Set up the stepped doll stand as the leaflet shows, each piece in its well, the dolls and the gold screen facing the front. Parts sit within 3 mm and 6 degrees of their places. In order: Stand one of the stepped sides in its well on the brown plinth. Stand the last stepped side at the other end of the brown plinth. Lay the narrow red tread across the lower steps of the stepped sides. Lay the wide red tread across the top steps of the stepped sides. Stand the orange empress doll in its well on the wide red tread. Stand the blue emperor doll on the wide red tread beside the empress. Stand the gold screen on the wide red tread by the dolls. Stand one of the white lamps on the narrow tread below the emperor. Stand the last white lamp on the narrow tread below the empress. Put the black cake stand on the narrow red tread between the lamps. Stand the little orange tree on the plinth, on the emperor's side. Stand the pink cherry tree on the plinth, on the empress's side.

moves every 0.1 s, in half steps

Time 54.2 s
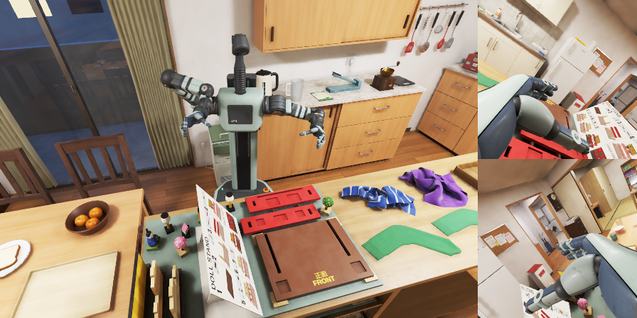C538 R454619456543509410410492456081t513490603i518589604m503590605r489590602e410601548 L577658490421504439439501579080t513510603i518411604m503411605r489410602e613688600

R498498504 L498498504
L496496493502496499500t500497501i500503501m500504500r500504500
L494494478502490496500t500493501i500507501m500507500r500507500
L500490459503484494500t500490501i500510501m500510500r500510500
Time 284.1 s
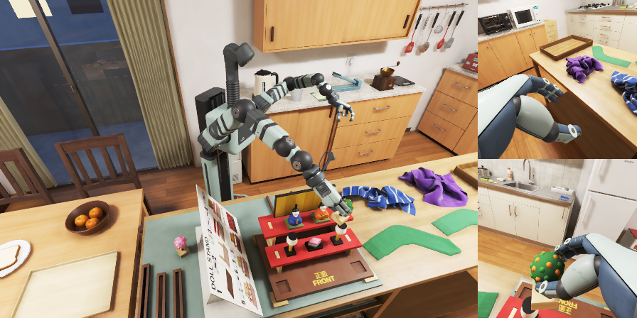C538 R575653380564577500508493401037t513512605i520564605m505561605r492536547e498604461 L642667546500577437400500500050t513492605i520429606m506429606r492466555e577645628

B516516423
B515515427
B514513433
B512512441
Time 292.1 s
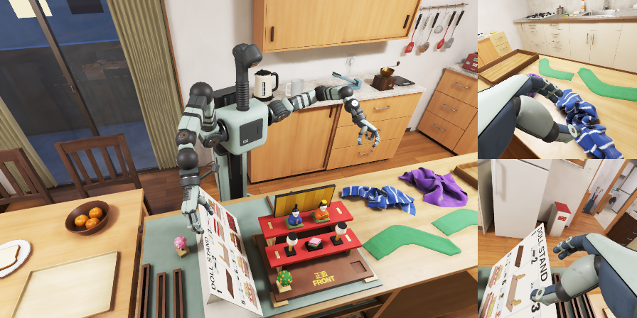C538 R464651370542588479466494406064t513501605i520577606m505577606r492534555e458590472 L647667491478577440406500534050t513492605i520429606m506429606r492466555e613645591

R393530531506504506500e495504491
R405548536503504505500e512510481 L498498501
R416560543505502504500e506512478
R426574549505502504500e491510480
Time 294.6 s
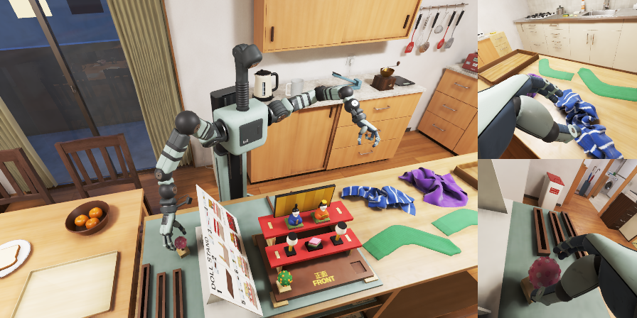C538 R431708391536592484461499408062t513502605i520577606m505576606r492534555e447608449 L646667491478577440406500534050t513492605i520429606m506429606r492466555e613645590

R504514500t500510500i500490500m500490500
Rt500510500i500489500m500489500
Rt500509500i500489500
Rt500497499i500495499m500499499
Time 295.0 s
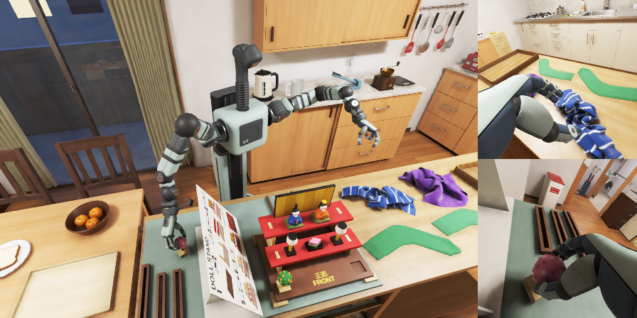C538 R432710391536592484461499408043t513510605i520565606m505566606r492534555e447609447 L646667491478577440406500534050t513492605i520429606m506429606r492466555e613645591

Rt500502499i499499499m500497498
Rt500512499i499496499m500494498r500500498
Rt501521497i499493499m500491498
Rt501521497i499492499m500491498r500500497
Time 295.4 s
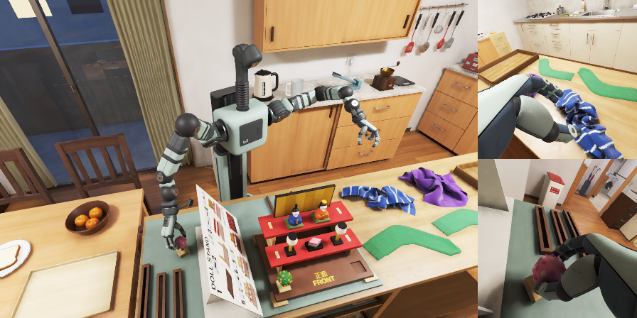C538 R432710391536592484461499408041t513510604i520563605m505564605r492534554e447609448 L646667491478577440406500534050t513492605i520429606m506429606r492466555e613645591

Rt501521496i499490498m500489497
R498498501i499489498m500488497r500500498
R498488501r500500498
R498478501t500521496r500500498
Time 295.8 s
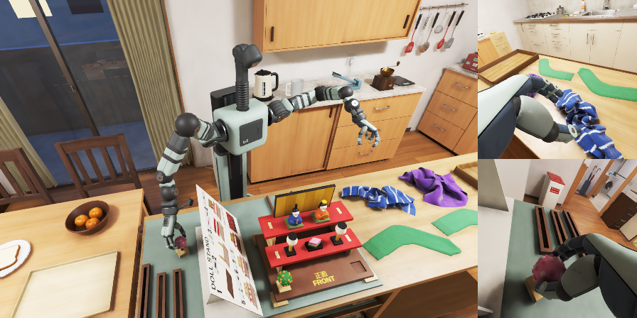C538 R432710391536592484461499408039t513511604i520563605m505564605r492534552e448609448 L646667491478577440406500534050t513492605i520429606m506429606r492466555e613645591

R498474501
R498478501r500500498
R499486503
hold
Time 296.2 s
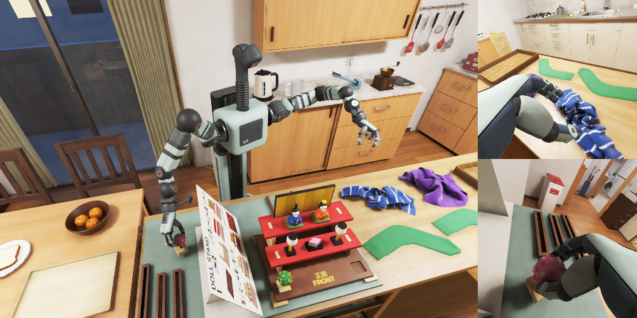C538 R432705391536592484461499408039t512511604i520562605m505564605r492534549e449606450 L646667491478577440406500534050t513492605i520429606m506429606r492466555e613645591

Rt502521496r500501498
hold
R498496501
R496480500500502500500
R492458498500506500500r500501500
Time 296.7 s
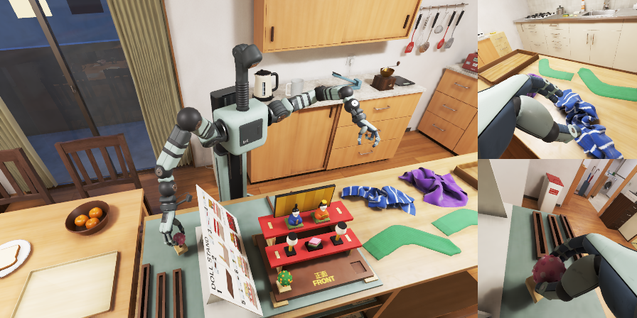C538 R432703391536592484460499408039t513511604i520562605m505564605r492535547e449605451 L646667491478577440406500534050t513492605i520429606m506429606r492466555e613645591

R487430494500514500500
R487408489500522500500
R486394483500528500500
R487390477500532500500
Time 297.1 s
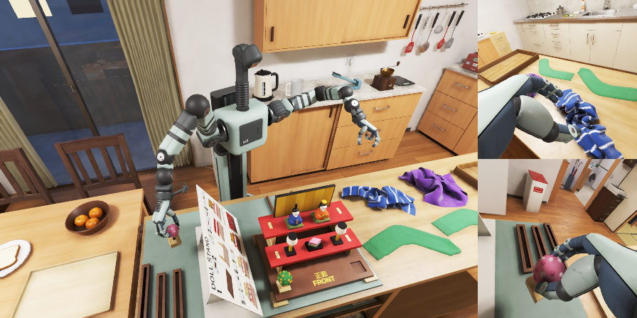C538 R429684387533592478445500416039t513511604i520562605m505564605r492536547e457597460 L646667491478577440406500534050t513492605i520429606m506429606r492466555e613645591

R487388473498536501500
R490390471498538501500e561484534
R492394470500538500500
R494398469500538500500
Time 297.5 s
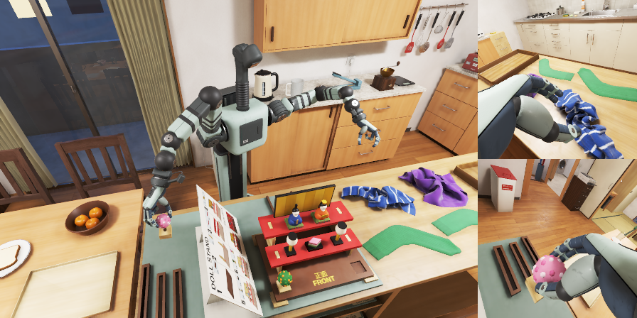C538 R427661381525592470425499434039t513511604i520562605m505564605r492536547e468593468 L647667491478577440406500534050t513492605i520429606m506429606r492466555e613645591

R494400469498540501500
R494402469498540501500
R494404469500538500500
R494410469499534498500
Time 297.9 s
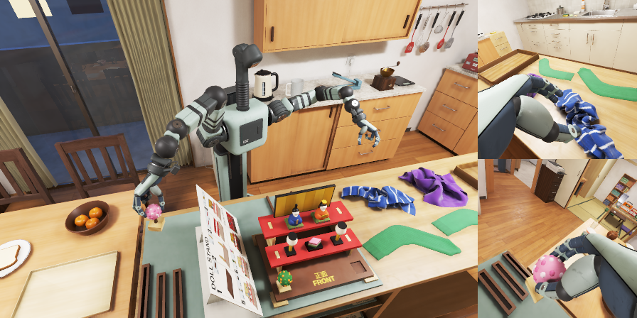C538 R426640374515592464410498457039t513511604i520562605m505564605r492536547e472593469 L647667491478577440406500534050t513492605i520429606m506429606r492466555e613645591

R494432473499526498500
R495454482500518500500
R496476493
R497492499
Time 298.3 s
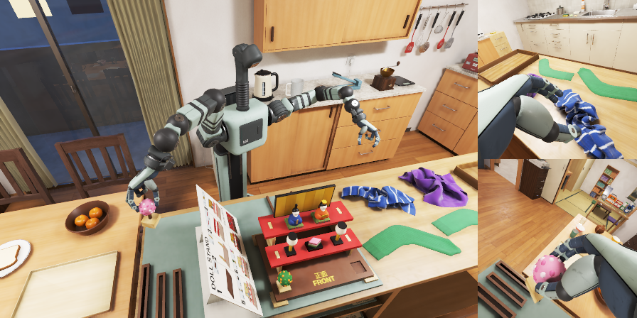C538 R426632370511592462405498467039t513511604i520562605m505564605r492536547e471594466 L647667491478577440406500534050t513492605i520429606m506429606r492466555e613645591

hold
hold
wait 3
R498502501
hold
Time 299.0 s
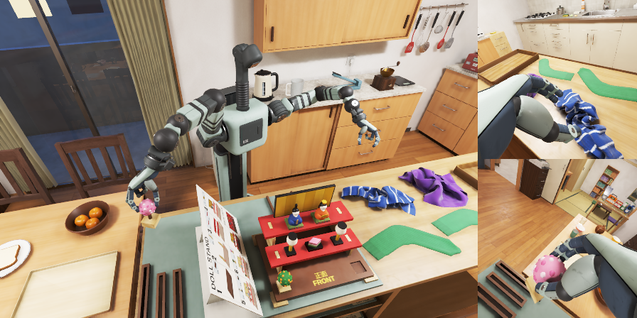C538 R426632370511592462406498467039t513511604i520562605m505564605r492536547e471594466 L647667491478577440406500534050t513492605i520429606m506429606r492466555e613645591

hold
hold
R497498502 B501502504
B503507516
B507514534
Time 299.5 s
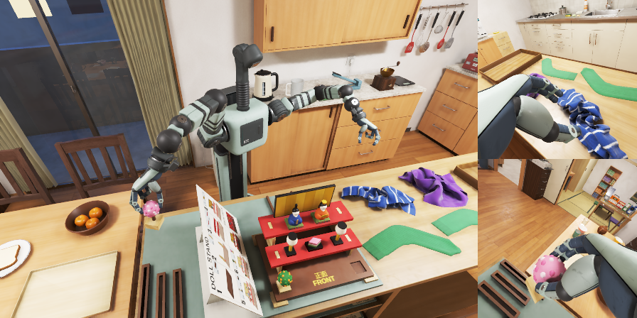C538 R431633368513592463407499464039t513511604i520562605m505564605r492536547e474594466 L649667495481578440405500531050t513492605i520429606m506429606r492466555e614645593

B510520550
B512526562
B512529568
B512529569
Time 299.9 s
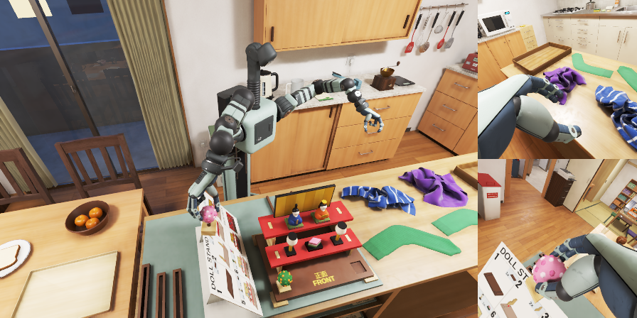C538 R478632363519592465415498448039t513511604i520562605m505564605r492536547e498594466 L669668527491577437401500513050t513492605i520429606m506429606r492466555e615645614

B511527564
B510522553
Rt503521496m500490498 B508516539
B504509522
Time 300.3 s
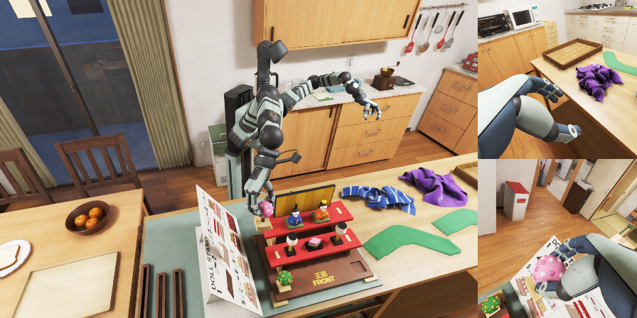C538 R514632365523592468423498437039t513511605i520562605m505564605r492536547e521594470 L679668555500577436400500499050t513492605i520429606m506429606r492466555e613645635

B502504512
B505505516
B510510532
B515516549
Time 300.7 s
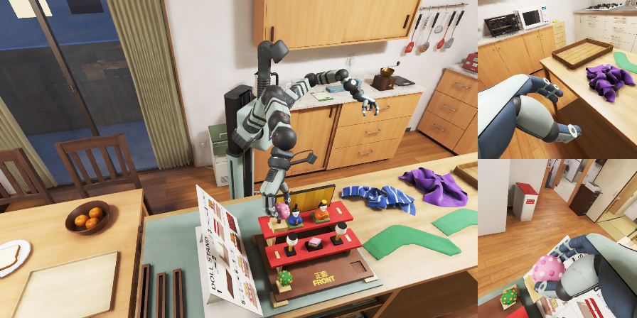C538 R528633365527592470427499432039t514512604i520562605m505564606r492536547e530594471 L681666565505578437400501492050t513492605i520429606m506429606r492466555e612645641

B519520562
B521522569
B521523570
B520521565
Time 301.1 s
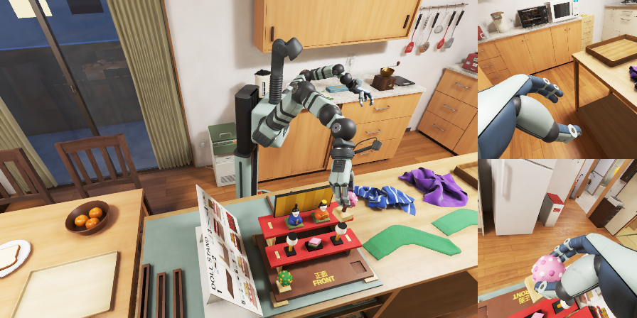C538 R580632375531592476442498419039t514512604i520562605m505564606r492536547e557595478 L689668601517577439404499473050t513492605i520429606m506429606r492466555e605645661

B517518556
Rt500521496 B512513542
B507508525
hold
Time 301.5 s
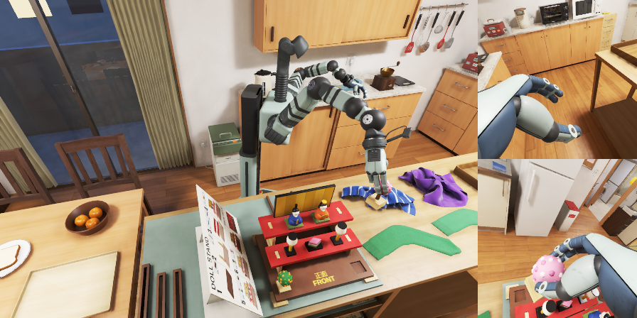C538 R604632385533592479451498413039t514512604i520562605m505564606r492536547e574594486 L690668621523577441407499463050t513492605i520429606m506429606r492466555e598645673

hold
hold
hold
hold
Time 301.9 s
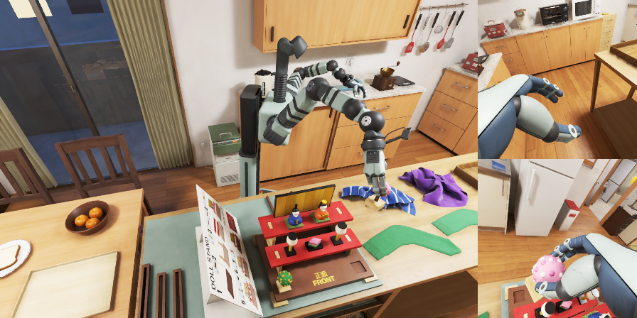C538 R603632384534592479451498413039t513512604i520562605m505564606r492536547e574594486 L689667620523577441407500463050t513492605i520429606m506429606r492466555e598645673

hold
hold
hold
hold
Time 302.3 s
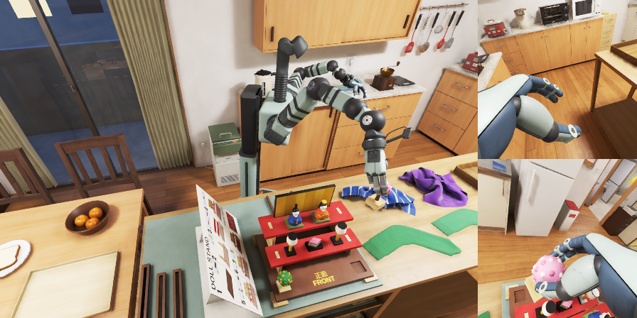C538 R604632384534592479451498413039t513512604i520562605m505564606r492536547e574594486 L689667621523577441407500463050t513492605i520429606m506429606r492466555e598645673

hold
R498514497500502500500
R499534494500504500500
R499560487502506499500
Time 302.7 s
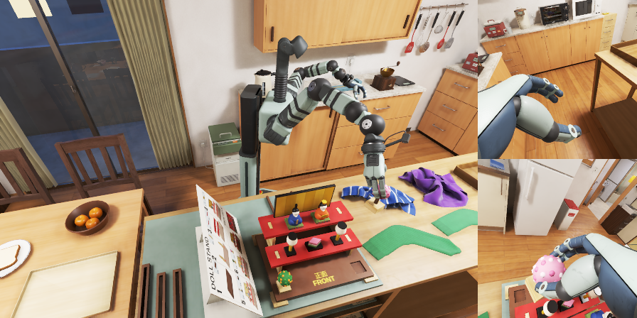C538 R604637383533592478449498414039t513512604i520562605m505564606r492536547e576595485 L689667621523577441407500463050t513492605i520429606m506429606r492466555e598645673

R500578479502510499500
R497594474502512499500
R497598474501514497500
R494600473502514496500
